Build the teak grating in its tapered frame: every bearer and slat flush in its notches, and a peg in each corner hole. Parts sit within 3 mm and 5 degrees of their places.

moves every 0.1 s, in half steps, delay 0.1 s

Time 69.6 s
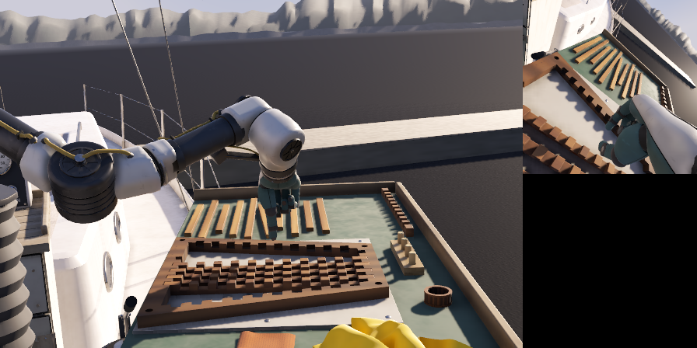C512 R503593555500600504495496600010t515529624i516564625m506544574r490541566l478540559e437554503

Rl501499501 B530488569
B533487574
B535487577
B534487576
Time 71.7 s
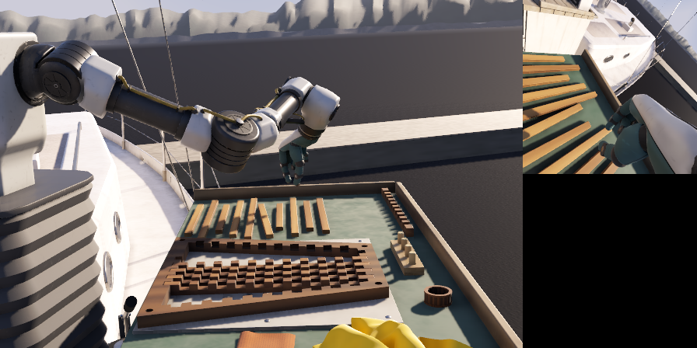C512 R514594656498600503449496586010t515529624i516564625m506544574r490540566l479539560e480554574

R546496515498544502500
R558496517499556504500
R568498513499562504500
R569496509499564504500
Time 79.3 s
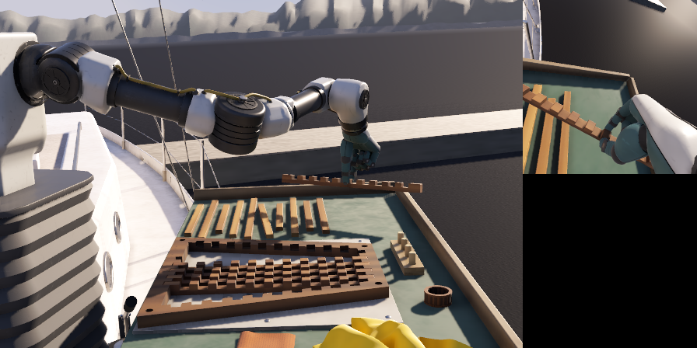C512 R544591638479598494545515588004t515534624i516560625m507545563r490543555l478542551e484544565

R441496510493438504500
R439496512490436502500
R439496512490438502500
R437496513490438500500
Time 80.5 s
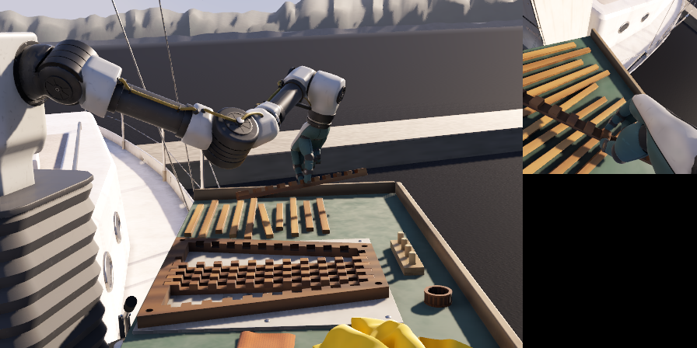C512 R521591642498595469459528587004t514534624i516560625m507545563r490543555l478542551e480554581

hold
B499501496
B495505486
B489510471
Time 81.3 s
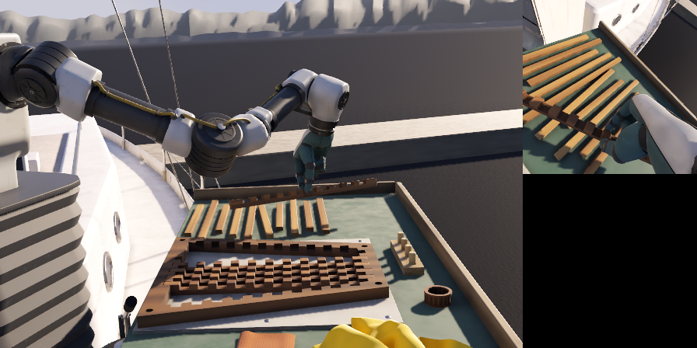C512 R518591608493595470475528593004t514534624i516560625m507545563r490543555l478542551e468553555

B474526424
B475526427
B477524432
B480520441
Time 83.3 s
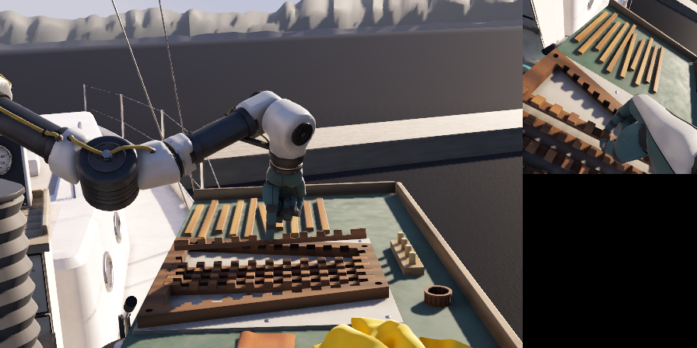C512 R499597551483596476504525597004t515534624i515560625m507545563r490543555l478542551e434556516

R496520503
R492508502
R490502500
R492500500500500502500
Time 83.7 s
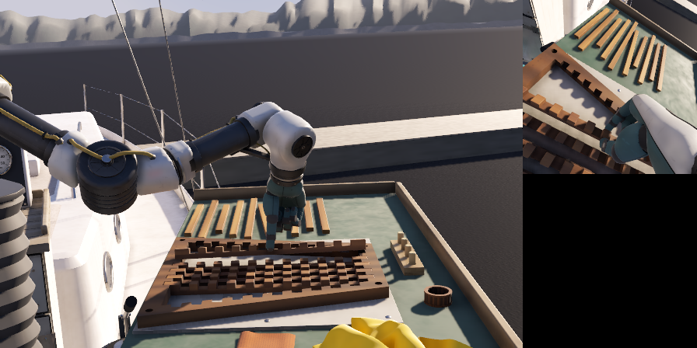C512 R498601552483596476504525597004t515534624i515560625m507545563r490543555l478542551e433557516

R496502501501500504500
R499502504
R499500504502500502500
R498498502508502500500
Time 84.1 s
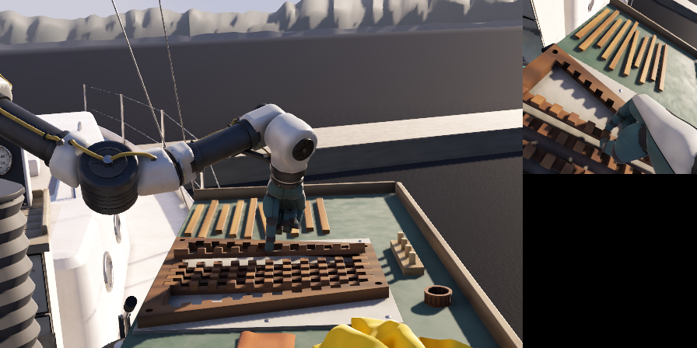C512 R499602552481595477504524597004t515534624i515560625m507545563r490543555l478542551e433557518

R498498498516502499500
R496498493526502499500
R496500491536500499500
R498500488536500499500
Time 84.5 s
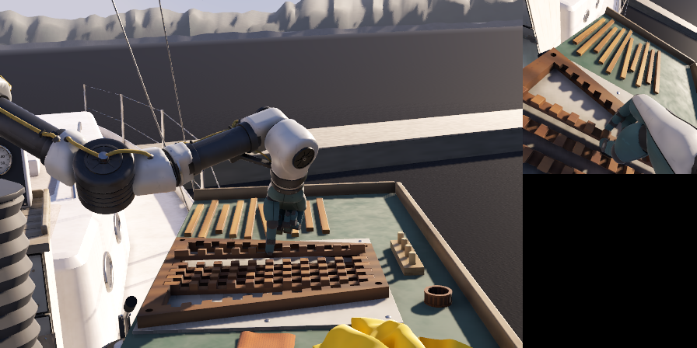C512 R499602552481598492505509599004t515534624i516560625m507545563r490543555l478542551e432555511

R498502490530500498500
R497504495
R496508499504500499500
R496510501
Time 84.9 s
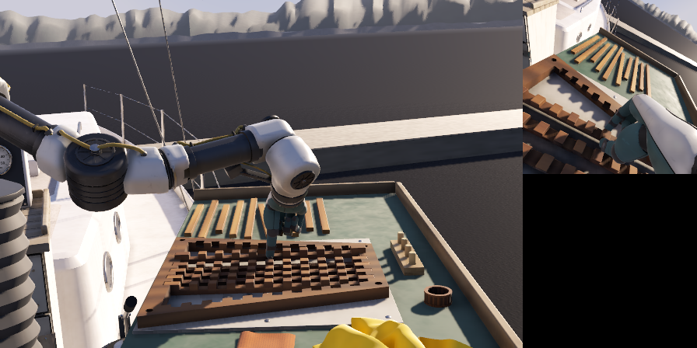C512 R499604551482598505505496600004t515534624i516560625m507545563r490543555l478542551e431553507

R496510501
hold
R496500501
hold
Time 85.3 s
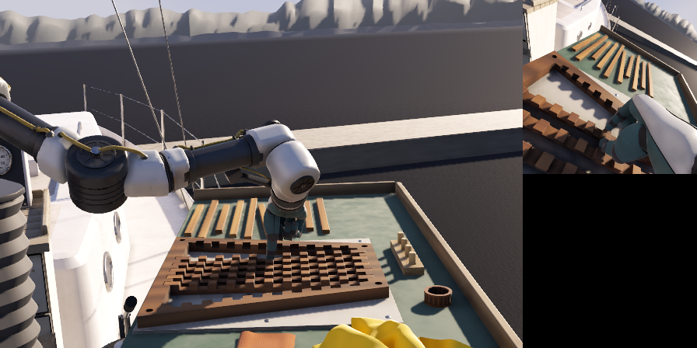C512 R499606551482598505505496600004t515534624i516560625m507545563r490543555l478542551e431554508

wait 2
Rt501505499i501495499
R496498501t500501500i500499500
Rt500498500i500502500
R496496501t500496500i499504500
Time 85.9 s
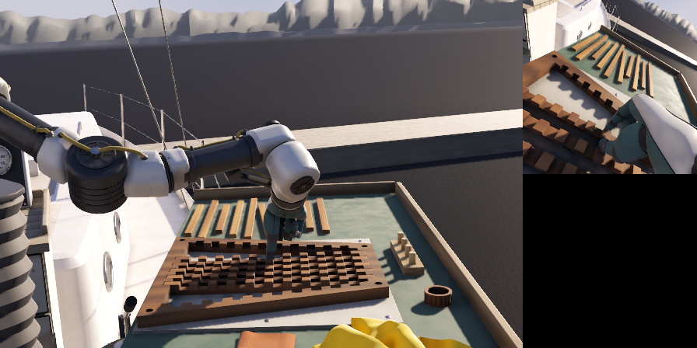C512 R499606551482598505505496600005t515533625i515562626m507545563r490543555l478542551e431554508

R496494499
R498490498t500496500i500502500
R498478498t500496500
R498464502500502500500
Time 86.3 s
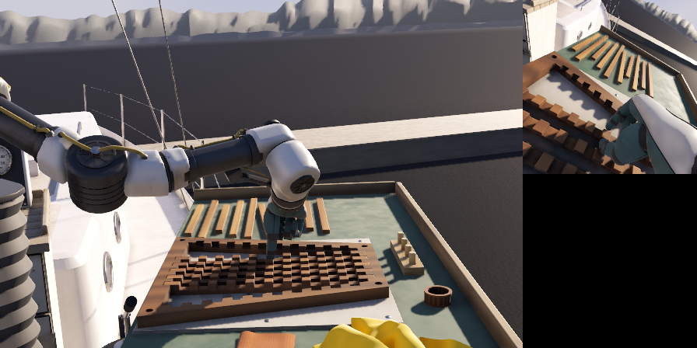C512 R499605551482598504505496600009t515531624i515564626m507545563r490543555l478542551e432553508

R504444518500510498500t500496501
R512434538500522498500t500499500m500498503r500498504l500498504
R524448567499540496500m500499503l500499503
R534474587499552494500m500499507r500498507l501498506
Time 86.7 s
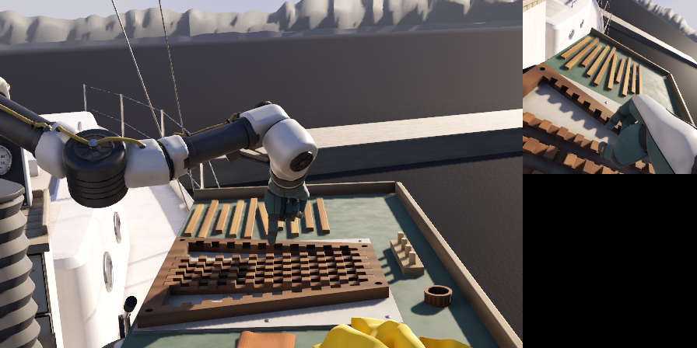C512 R502595557484598506518497598011t515528624i515565626m507544565r490542558l478540553e432551506

R540494596496560493500t500501500m500500504l501499503
R541498594496562493500r500500503l500500502
R540498588497562495500m500500502r500500502l500500502
R537498582497562495500r500500502l501499502
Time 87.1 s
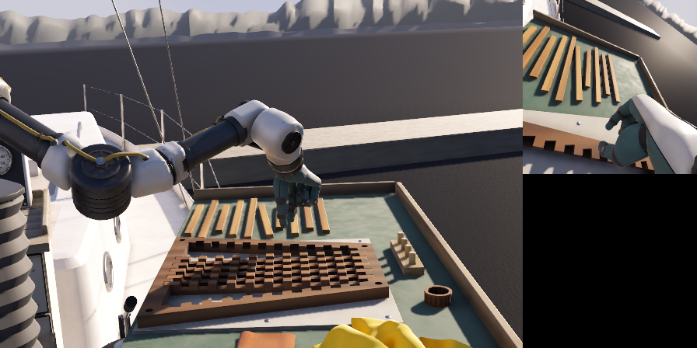C512 R510594575490599509554498584010t515529624i515565626m507544569r490541563l478540556e431561517

R534496579495562493500l501499503
R531496573493562493500m499500502r500500502
R526496570493562495500m499500502
R524498567493562495500r500499501
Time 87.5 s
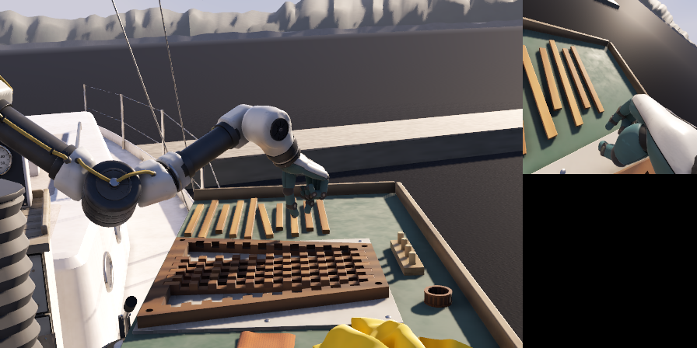C512 R517594589497600508583498555010t515529624i515565626m506543572r490541565l479539559e429569538

R518498562493562495500m500500502
R514498558491562498500m500500502
R507498556492562500500
R502498553492558500500
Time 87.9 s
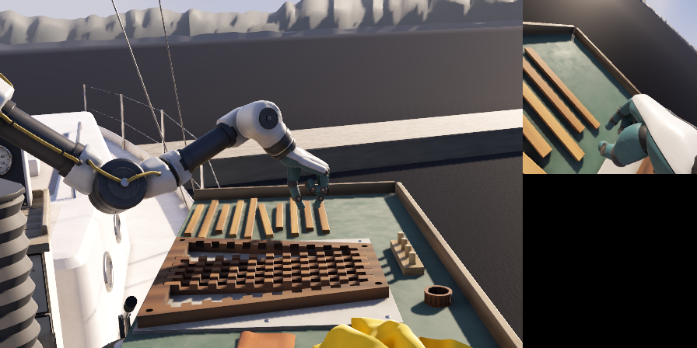C512 R521594600501600505598499518010t515529624i515565626m506543574r490540566l479539559e427569560

R497498545492550500500
R496496533494538499500
R496496519496522499500
hold
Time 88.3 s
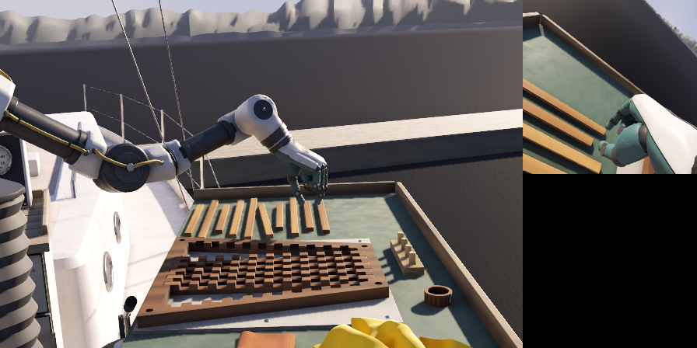C512 R521594607502600501600499491010t515529624i515565626m506543574r490540566l479539559e426564573

hold
hold
hold
hold
R498496498
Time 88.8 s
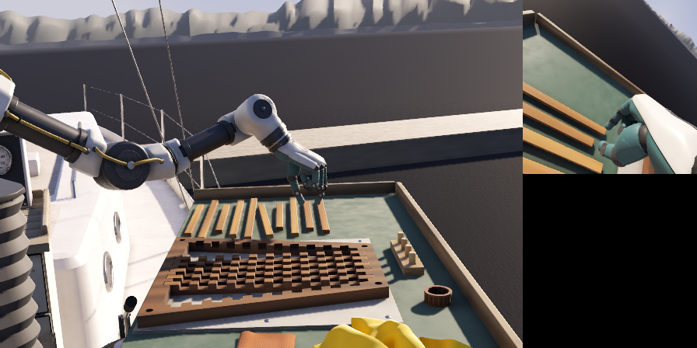C512 R521594607502600500600498490010t515529624i515565626m506543574r490540566l479539559e425564573

hold
hold
B503499502
B511498507
B522496514
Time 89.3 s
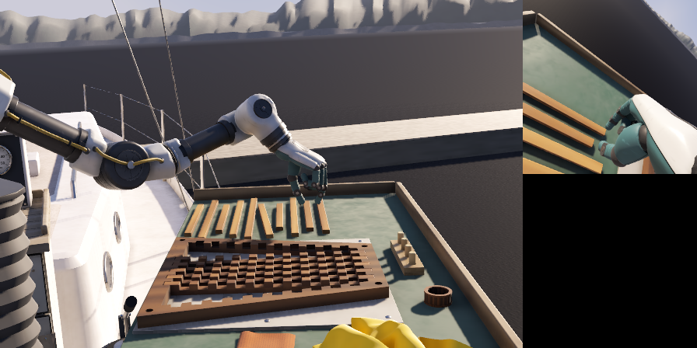C512 R522594608502600500600498491010t515529624i515565626m506543574r490540566l479539559e427564575

B530495520
B533494521
B528495518
B518497511
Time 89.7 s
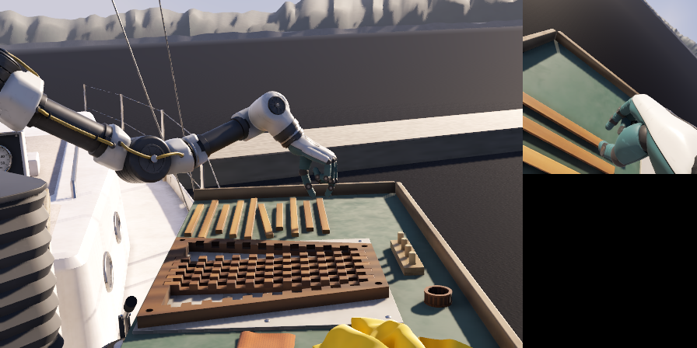C512 R531595628501600500600499497010t515529624i515565626m506543574r490540566l479539559e437564588

hold
hold
hold
hold
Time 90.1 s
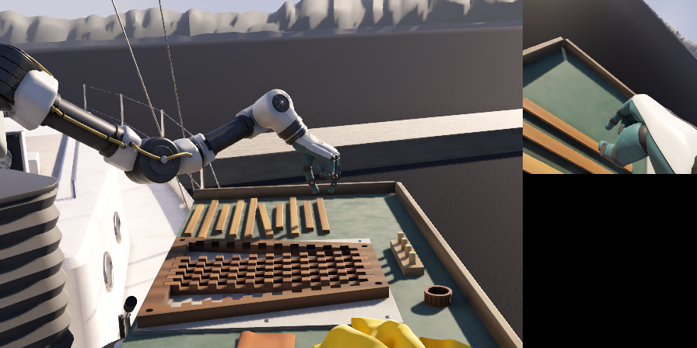C512 R530593629502600501600498497010t515529624i515565626m506543574r490540566l479539559e437565589

hold
hold
hold
hold
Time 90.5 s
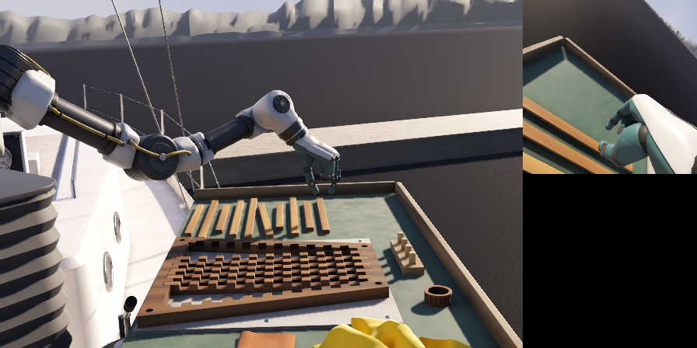C512 R531595630501600500600499497010t515529624i515565626m506543574r490540566l479539559e438564590

hold
hold
hold
R496516503
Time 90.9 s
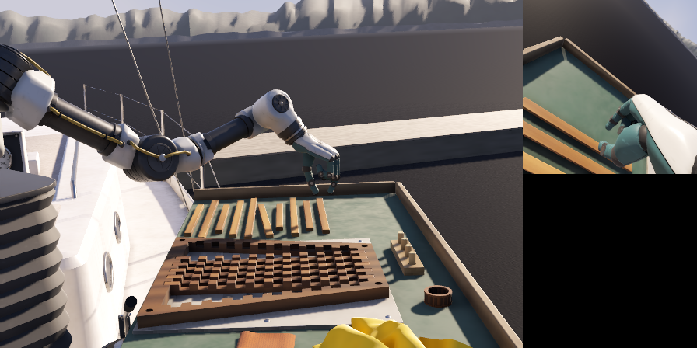C512 R531594629502600500600498497010t515529624i515565626m506543574r490540566l479539559e437564589

R496536503
R495558503
R494560501498500500500
R494550501
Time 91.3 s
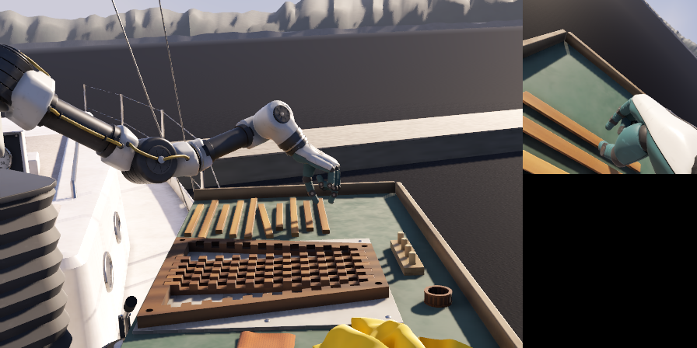C512 R530604630501600500600499497010t515529624i515565626m506543574r490540566l479539559e436566589

R496532501
R498516500
R500508500
hold
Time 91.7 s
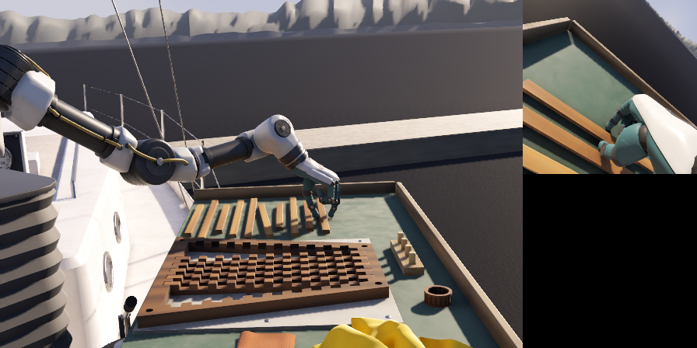C512 R531609630501600499600499497010t515529624i516564626m506543574r490540566l479539559e436566590

R500498498
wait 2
Rt500505500i500494500
hold
Rt500505500i500493500
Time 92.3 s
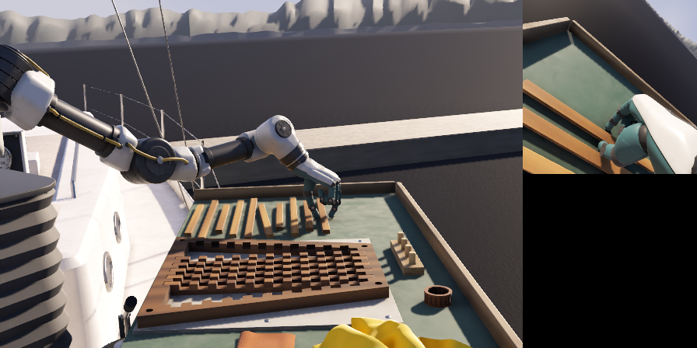C512 R531609630501600500600499497008t515530625i515563626m506543574r490540566l479539559e436565590

Rt500505500i501492500
Rt500504499i501494498
Rt501509497i502490496m500500497r500500497l500500498
Rl501500497
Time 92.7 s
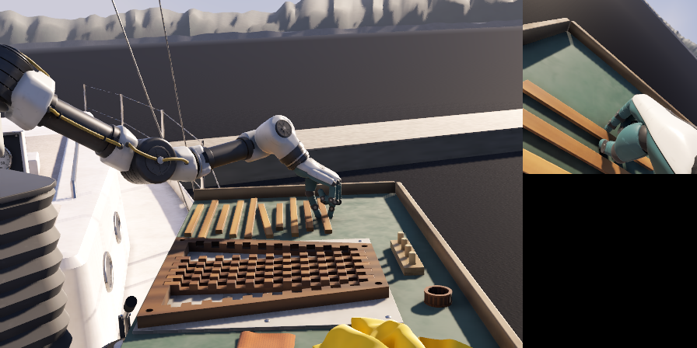C512 R531609630501600500600498497004t515532625i516559627m506543574r490540566l479539559e436565590

Rt501512497i502488497m500500497r500500497
Rt501511497m500500497r500500497l501501497
Rm500500497r500500497
hold
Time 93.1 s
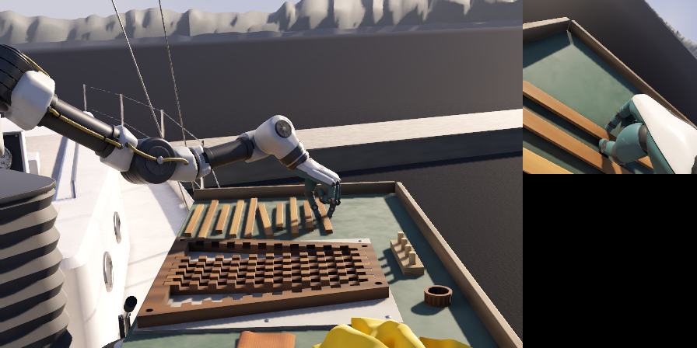C512 R531609630501600499600499497003t515533625i516559627m506544570r490540562l479539556e436565590

Ri501489496m500500497r500500497l500500498
hold
hold
R496480501m500500497r499501498l500501498
R496458499
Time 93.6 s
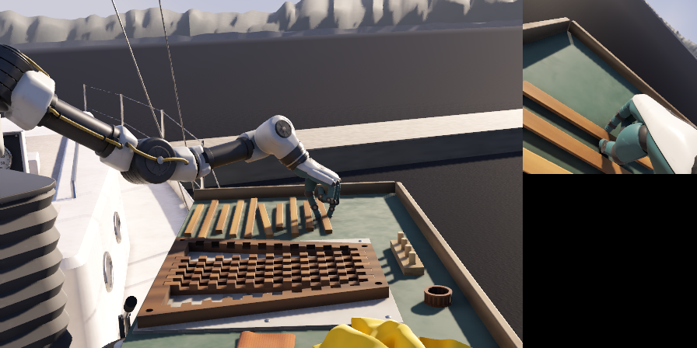C512 R531609630501600499600499497004t515532625i516558626m506544567r491540559l479540553e436565590

R490422490500498502500
R480404473501492506500m500501498r500502499l500501499
R462424440501484516500
R444458411501474524500
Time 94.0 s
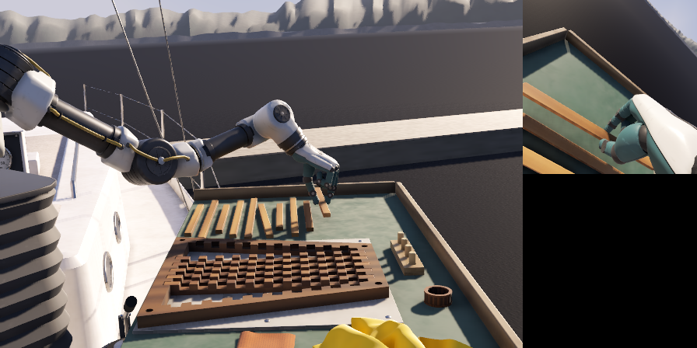C512 R529596627499600500600501500004t515532625i516558626m506544564r490542557l478541552e438567585

R431484389498468531500
R427492388496466531500
R436494403496470529500
R446496425496476523500
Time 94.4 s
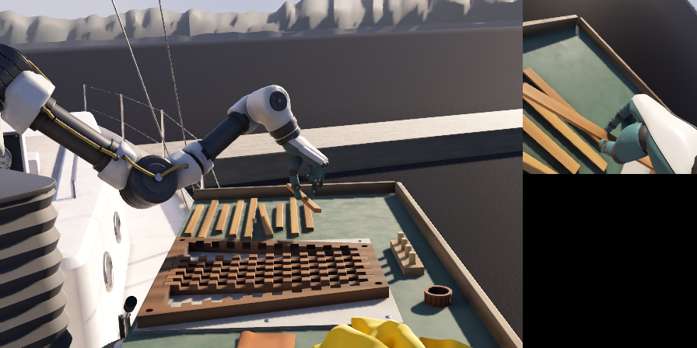C512 R516593607481598497596519519004t515532625i516558626m506545563r490542557l478541551e440573561

R467494456497484515500
hold
hold
hold
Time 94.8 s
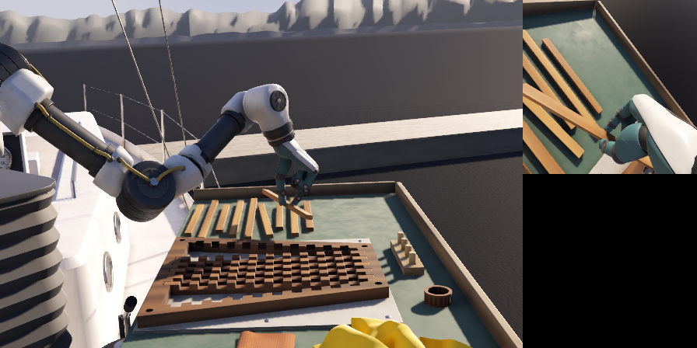C512 R510593599473596493592528528004t515532625i516558626m506545563r490542557l478541551e441572553

hold
hold
hold
R500496498
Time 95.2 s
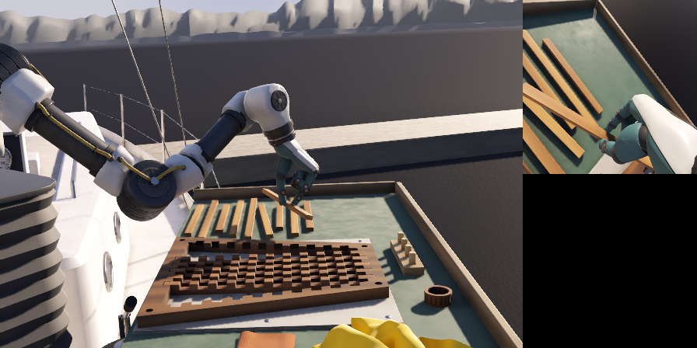C512 R510593599473596493592528528004t515532625i516558626m506545563r490542557l478541551e441572553

hold
hold
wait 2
B498500492
B493501477
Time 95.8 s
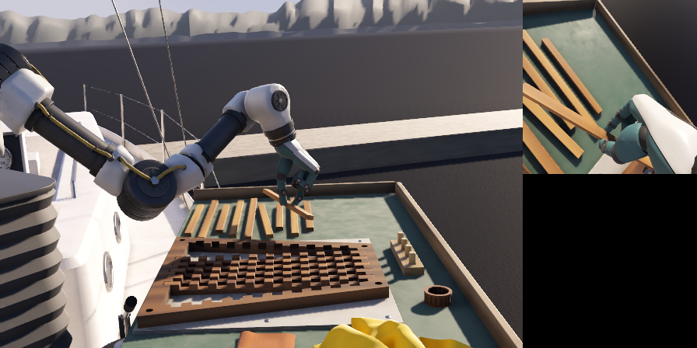C512 R511593599473596493592528528004t515532625i516558626m506545563r490542557l478541551e441572552

B487501459
R493494495 B483502445
B480502435
B479503430
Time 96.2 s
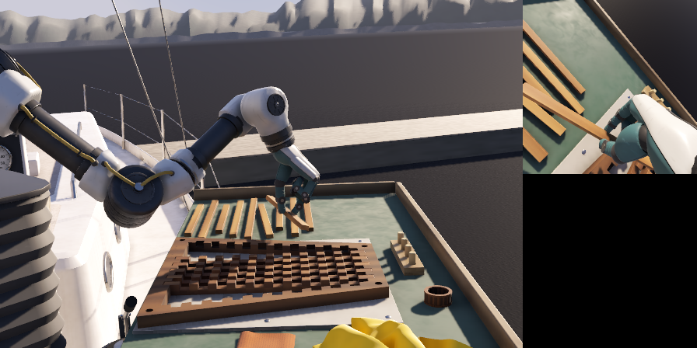C512 R508593574472596496595528516004t515532625i516558626m506545563r490542557l478541551e431572533

B479502431
B481502439
B484502449
B489502464
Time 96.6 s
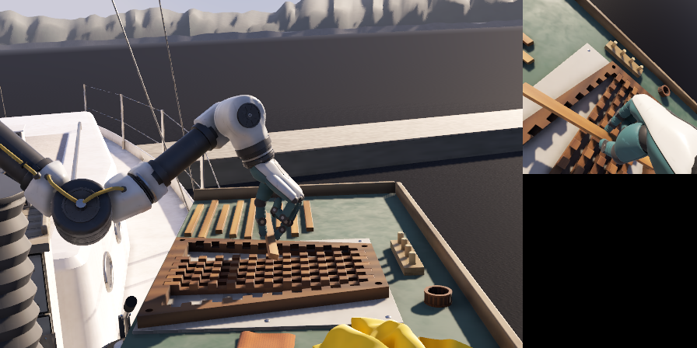C512 R497593537472596502596528498004t515532625i516558626m506545563r490542557l478541551e416572513

B495501482
hold
hold
hold
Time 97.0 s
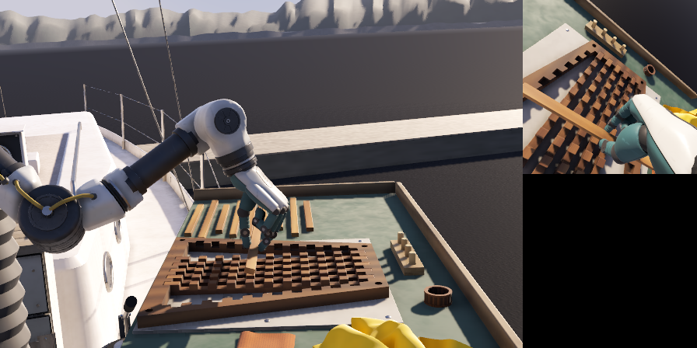C512 R493593529472596503596528493004t515532625i516558626m506545563r490542557l478541551e412572510

hold
hold
R495508503500500498500
R495524507
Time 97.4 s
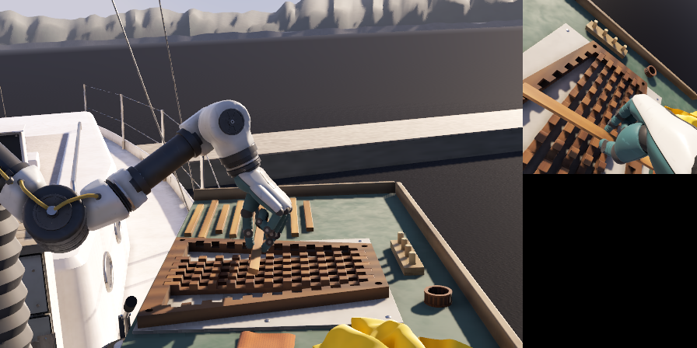C512 R494593529472596503596528493004t515532625i516558626m506545563r490542557l478541551e412572510

R496536511498500498500
R498534509
R497528505
R496518503
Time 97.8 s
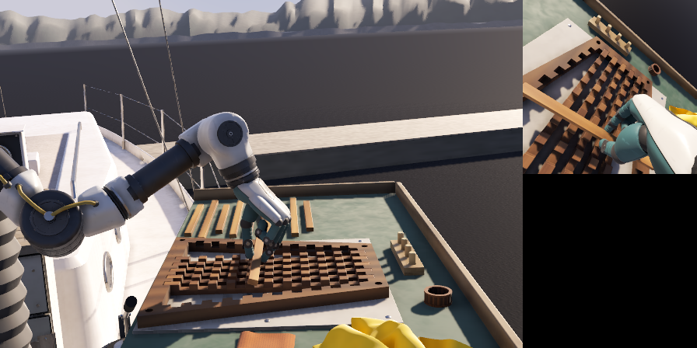C512 R494600530473596502596527493004t515532625i516558626m506545563r490542557l478541551e410575512

R496508503
R497502507
R497502505504500499500
R498504502506500499500
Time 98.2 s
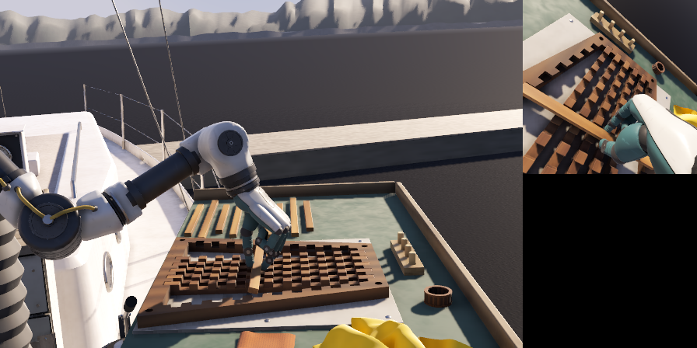C512 R493602531473596502596527493004t515532625i516558626m506545563r490542557l478541551e409576512

R500504498
R502500498502500498500
R502498498500498492500
R498498498501498484500
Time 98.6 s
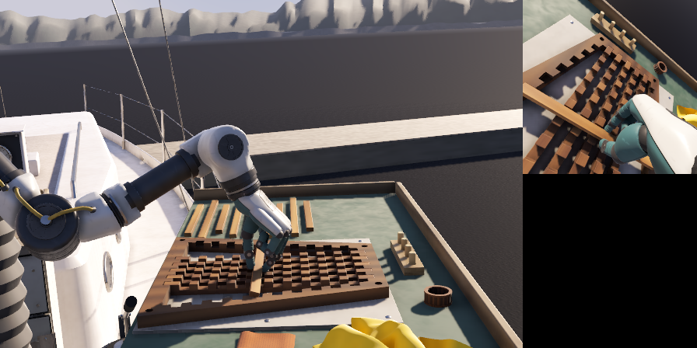C512 R494603531474596505596526494004t515532625i516558626m506545563r490542557l478541551e409576511

R494500499498498472500
R490500500499500464500
R488502500499500465500
R488500500500500471500
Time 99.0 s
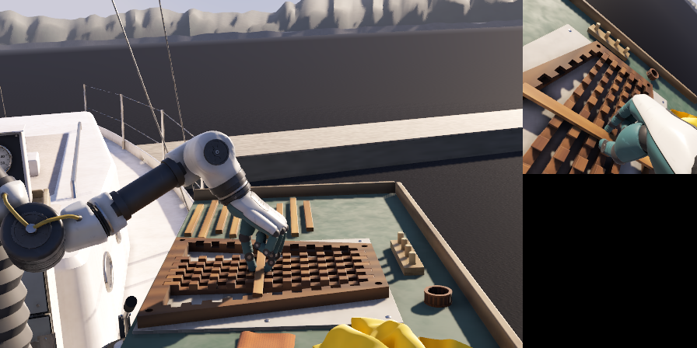C512 R494604531493600504600508495004t515532625i516558626m506545563r490542557l478541551e400580503

R492500502
R494502501
R496502501500500502500
hold
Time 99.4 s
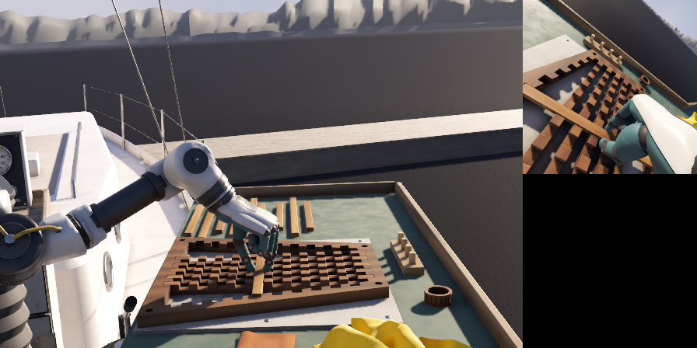C512 R494604531502600504600498495004t515533624i516559626m506545563r490542557l478541551e397581501

hold
Rt501508498i501491497
R498500500t500503499i500497499
Rt500499500i500501500
R498498500t500497500i500503500
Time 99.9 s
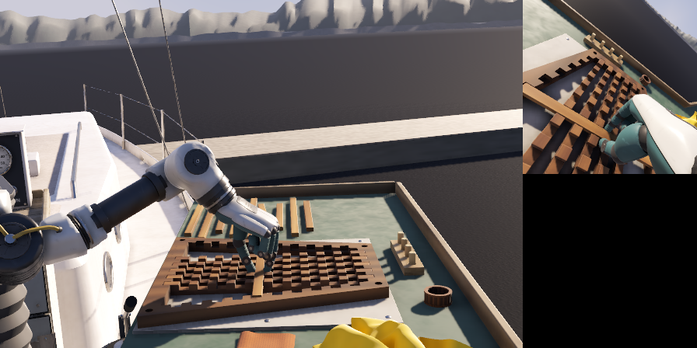C512 R493605531501600504600499495005t515533624i515560626m506545563r490542557l478541551e397581501

R498494500t500495500i500505500
R496490501t499494500i499506499m500498503r500499502l500499501
R496478501t499494500m500499504r500498507l500498505
R501464504i499503499m500499508l500499504
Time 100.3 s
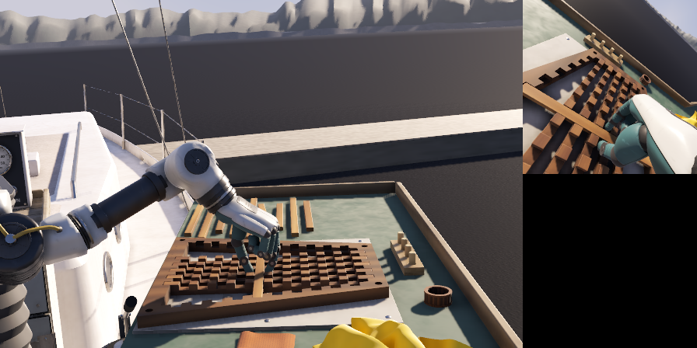C512 R493604531501600504600499495013t515527624i515566626m506543566r490541559l478540553e397581501

R515446515498506500500t500501500r500499504l500499503
R533438532498514500500t500504500i500499500r500500502l501500502
R554454555498524498500i500497500m500500502r500500502
R569478570496530499500m500500502
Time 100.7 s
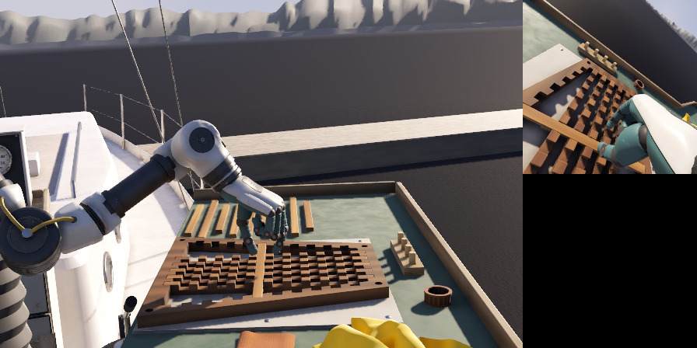C512 R499594535501600503599499487011t515528624i515566625m506543571r490540564l479539557e405580513

R577494578496532501500m500500502r500500502l500500502
R575498579496532501500m500500502
R562498567496528499500l500500502
R545496552496522499500
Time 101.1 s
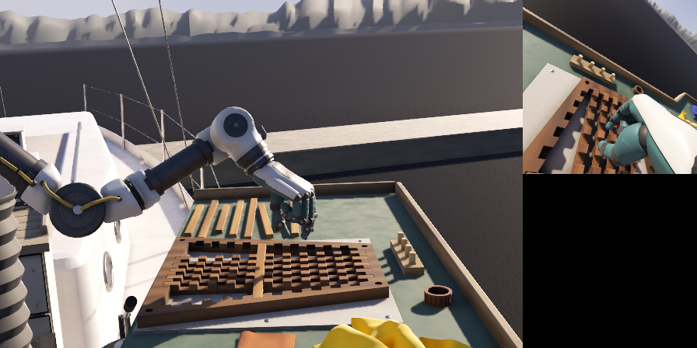C512 R513594550501600501594500467009t515529624i515565625m506543573r490540566l479539558e416573541

R524496528m500501501
R508496511500506498500
R498498500500502498500
hold
